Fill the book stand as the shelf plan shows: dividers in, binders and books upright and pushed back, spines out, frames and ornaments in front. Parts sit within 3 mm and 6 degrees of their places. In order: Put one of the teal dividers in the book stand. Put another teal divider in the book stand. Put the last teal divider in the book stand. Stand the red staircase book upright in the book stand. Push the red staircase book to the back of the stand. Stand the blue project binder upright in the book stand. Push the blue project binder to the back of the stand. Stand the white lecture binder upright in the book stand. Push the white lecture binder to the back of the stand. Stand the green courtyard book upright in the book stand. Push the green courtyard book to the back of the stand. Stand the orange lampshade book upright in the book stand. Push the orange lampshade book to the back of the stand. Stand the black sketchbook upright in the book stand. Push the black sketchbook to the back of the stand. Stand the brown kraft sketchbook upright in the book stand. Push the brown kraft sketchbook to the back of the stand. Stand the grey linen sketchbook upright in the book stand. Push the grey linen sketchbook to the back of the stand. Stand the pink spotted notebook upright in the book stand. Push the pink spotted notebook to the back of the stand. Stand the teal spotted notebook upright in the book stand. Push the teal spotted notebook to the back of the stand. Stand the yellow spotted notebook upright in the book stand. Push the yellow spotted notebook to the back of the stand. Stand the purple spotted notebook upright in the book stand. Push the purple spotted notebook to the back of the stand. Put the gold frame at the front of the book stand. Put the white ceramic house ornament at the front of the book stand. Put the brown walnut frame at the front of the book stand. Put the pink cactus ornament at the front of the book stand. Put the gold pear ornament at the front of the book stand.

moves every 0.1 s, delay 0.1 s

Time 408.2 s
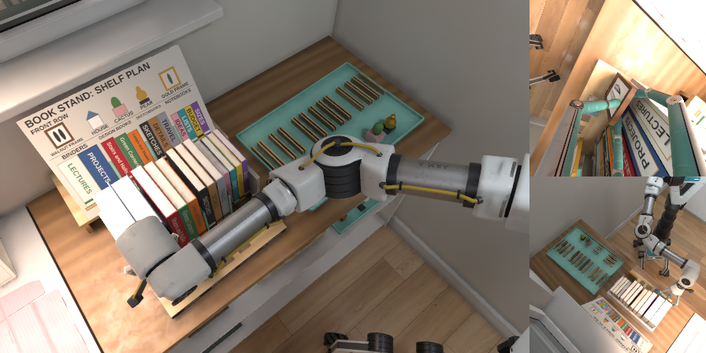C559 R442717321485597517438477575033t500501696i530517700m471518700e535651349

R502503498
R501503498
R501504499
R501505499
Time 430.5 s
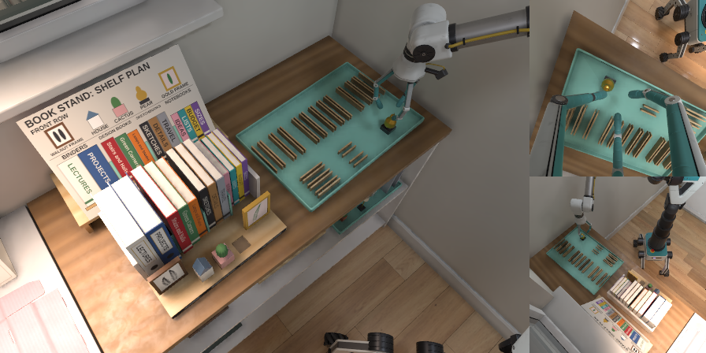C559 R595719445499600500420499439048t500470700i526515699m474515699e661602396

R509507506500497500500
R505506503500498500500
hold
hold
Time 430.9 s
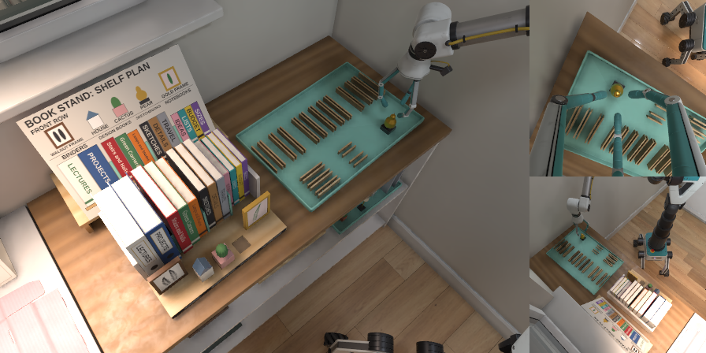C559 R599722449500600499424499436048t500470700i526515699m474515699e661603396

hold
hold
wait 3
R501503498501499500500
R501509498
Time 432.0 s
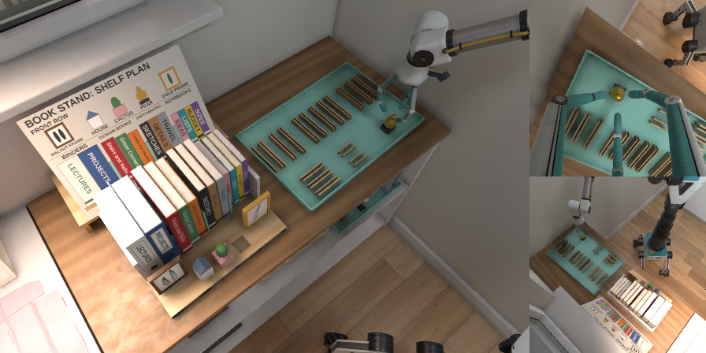C559 R599728449500600500424500435048t500470700i526515699m474515699e659604397

R500521499
R500521499
R500519498
R501516498
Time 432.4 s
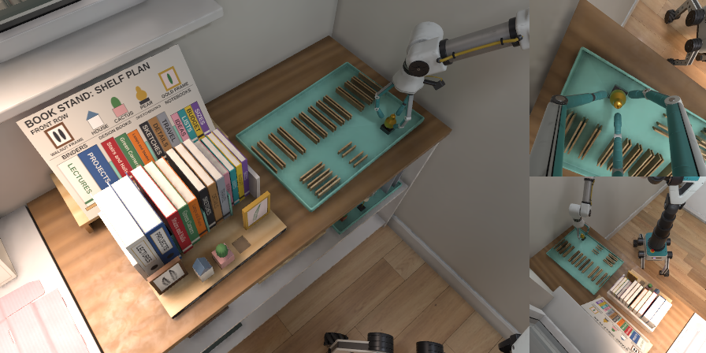C559 R599736449500600500424500435048t500470700i526515699m474515699e656606399

R501510499
hold
R500500498
hold
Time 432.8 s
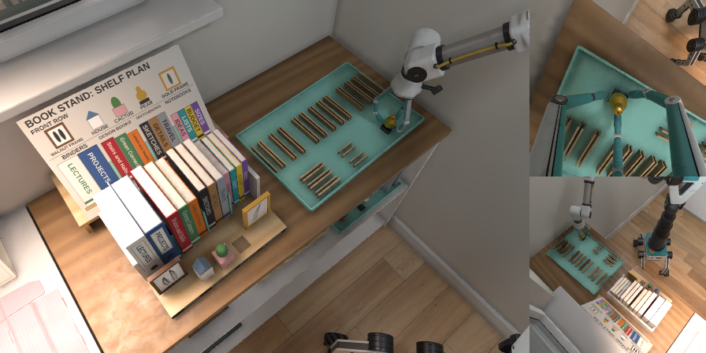C559 R599739449500600500424500435048t500470700i526515699m474515699e654608400

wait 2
Rt500506500i496498500m504498500
Rt500511500i491495500m509495500
Rt500510500i491495500m510494500
Rt500506498i493496498m507496498
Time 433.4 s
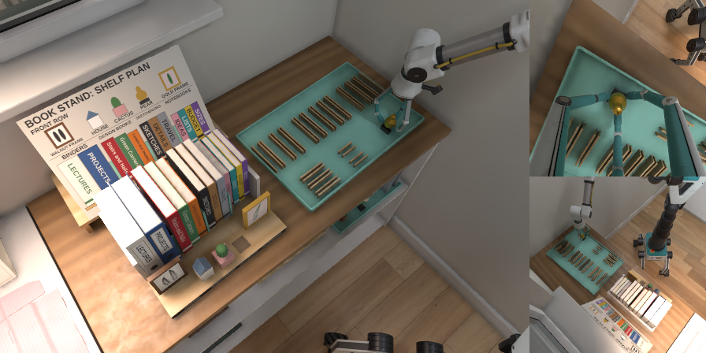C559 R599739449500600500424500435033t500478700i520512700m480512700e654608400

Rt500513495i484490494m516490494
Rt500521491i473484488m527484488
Rt500522492i471483488m529483488
Rm529483488
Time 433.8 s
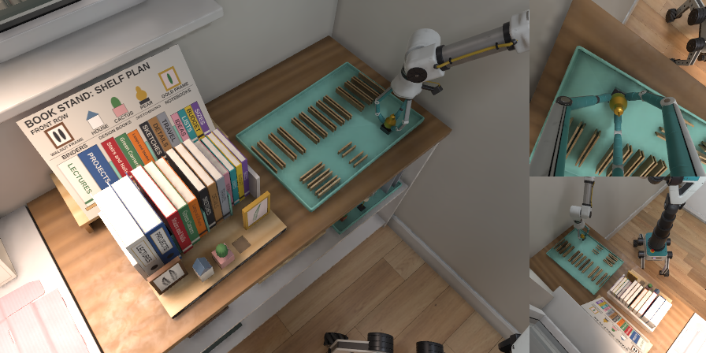C559 R599739449500600500424500435030t500480698i519511699m481511699e654608400

Rt500520493
hold
Rm528483487
hold
R500498499
R500492499
R499485498
R493473493
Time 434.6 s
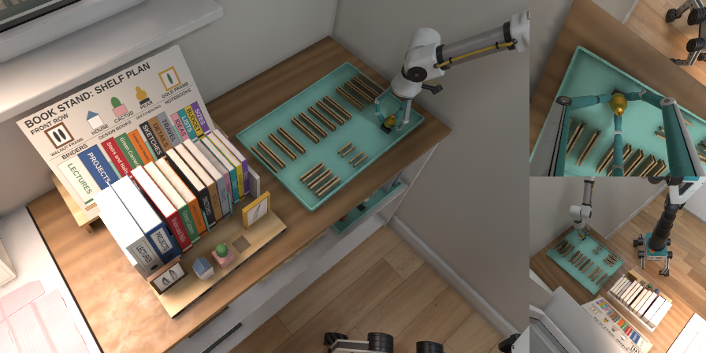C559 R599738449500600500424500435029t500480698i519511699m481511699e655607399

R485466486e508496496
R473467474i471484488e506498497
R463473463
R456482455499500500500
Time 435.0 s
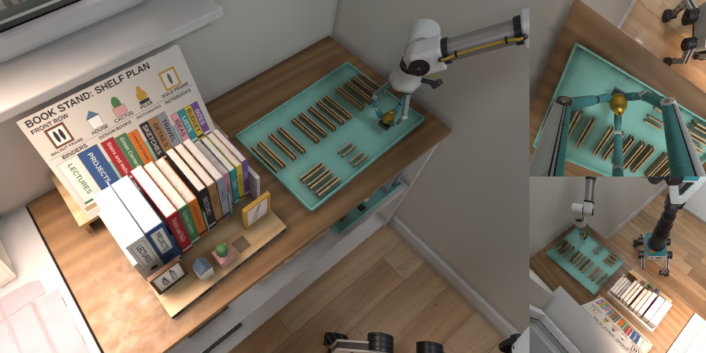C559 R593728443500600500424500435029t500480698i518511699m481511699e658605398

R454488452
R454493450
R455496448
R456497447
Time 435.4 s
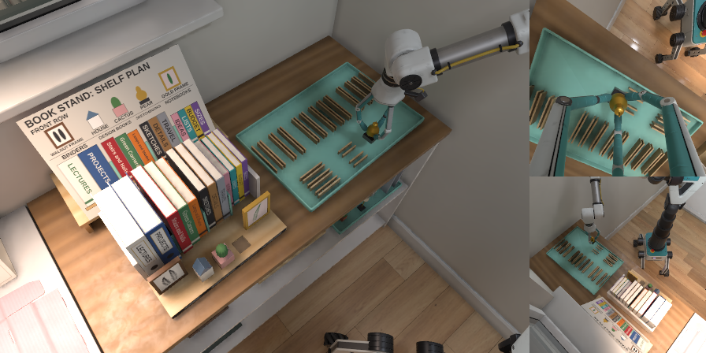C559 R577725427500600500424500435029t500480698i518511699m481511699e655606399

R458498446
R459499445
R460500444
R462500443t500519494i471485487m528482487
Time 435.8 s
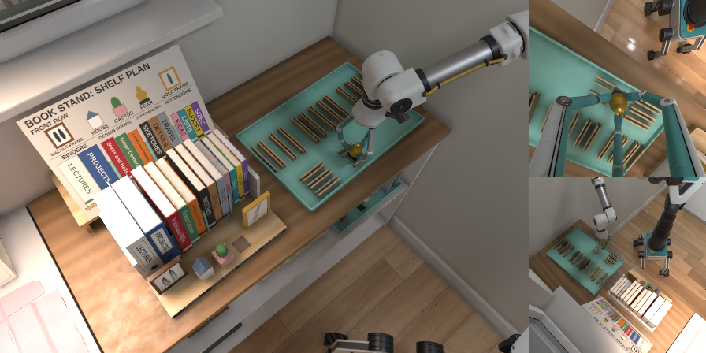C559 R563725408500600500424500435029t500480698i518511699m481511699e647611403

R463500442
R464500442
R465501442
R465501441
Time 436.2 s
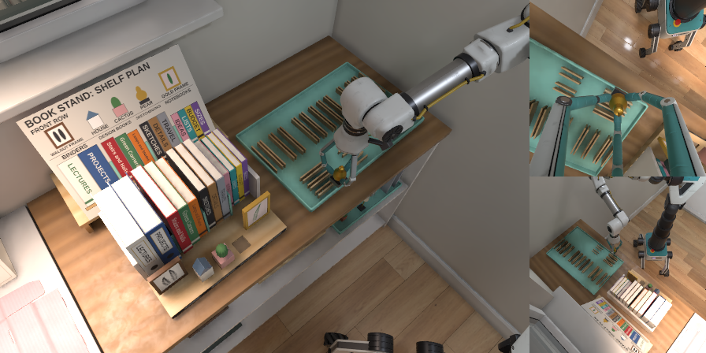C559 R550725389500600500424500435029t500480698i518511698m481511699e636619406

R464501442
R463500443i472484488m530484487e451531500
R461500444
R457499447
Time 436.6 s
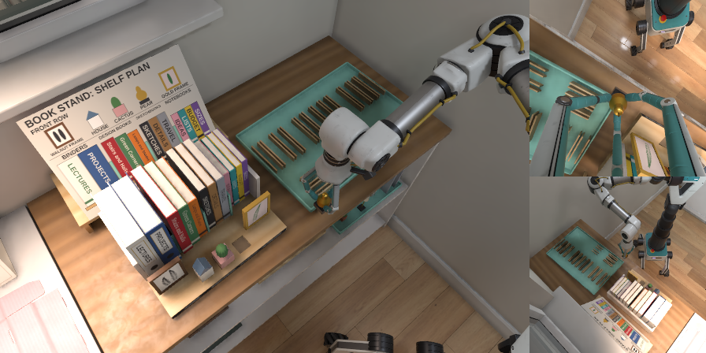C559 R537726369500600500424500435029t500480698i518512698m481510699e620631407

R454499450
R449498457i472482487m530485487
R444497464
R440498473500501500500
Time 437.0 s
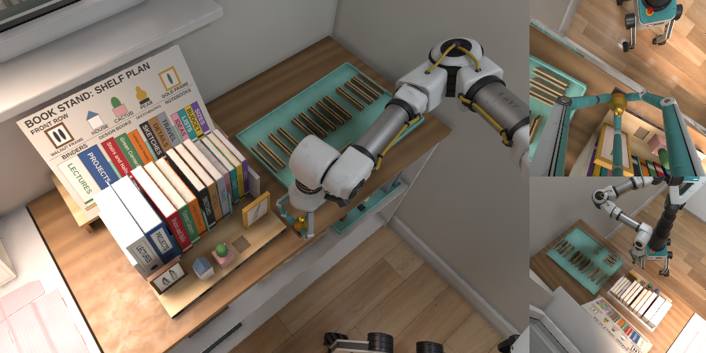C559 R520726353500600500424500435029t500480698i518511698m481511699e599642404

R437498481
R437500489500501501500e449510475
R439503496e454507475
R448508500e463506478
